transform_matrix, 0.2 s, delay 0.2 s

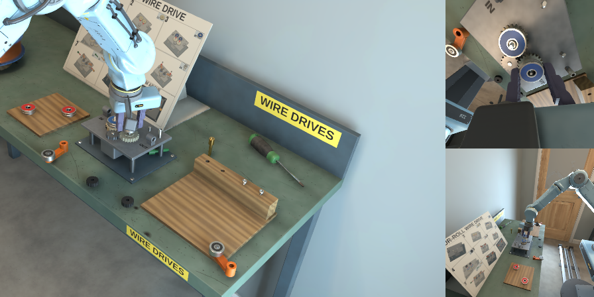R 611 50 90, 5 14 -99, 92 -39 -1, 36. Base. Camera -2 -619 707, 68 44 -59, 62 -77 14
matrix: 0.384 0.922 0.048 0.611 0.911 -0.387 0.141 0.050 0.149 -0.011 -0.989 0.090; gripper: 0.036
base: 0.000 0.000 0.000

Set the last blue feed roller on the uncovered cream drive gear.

matrix: 0.383 0.922 0.048 0.610 0.912 -0.386 0.142 0.050 0.149 -0.010 -0.989 0.087; gripper: 0.026
